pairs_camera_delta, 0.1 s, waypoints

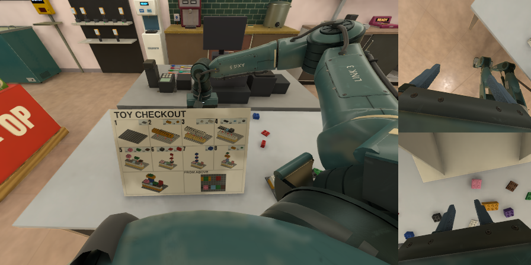R 10 -47 580, 0 71 71, -100 5 -5, 45. L -462 231 131, 0 71 70, 88 -33 34, 110. Base. Head -29 45. Camera 503, 0 -71 -70

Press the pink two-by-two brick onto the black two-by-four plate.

R: position x=-38 y=+45 z=+16 rotation rx=-0.2 ry=+7.5 rz=+7.6 | L: position x=+0 y=+0 z=-1 rotation rx=+0.0 ry=+0.2 rz=-0.2 | base forward=+0 left=+0 turn_left=+0.0 | head pan=+0.1 tilt=+0.0
